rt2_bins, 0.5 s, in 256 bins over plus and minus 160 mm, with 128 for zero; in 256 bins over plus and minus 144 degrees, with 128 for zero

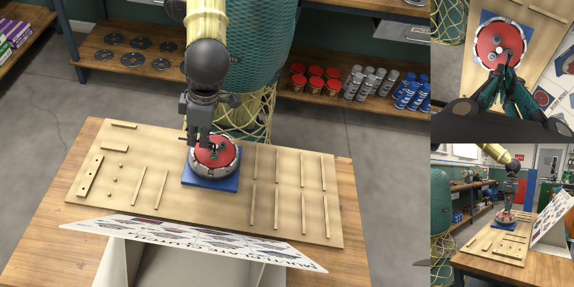R 687 -4 150, -1 -4 -100, 99 11 -2, 4. Camera 1171 104 752, -62 -8 -78, -23 97 8

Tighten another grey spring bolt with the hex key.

0 132 128 129 128 128 133 255
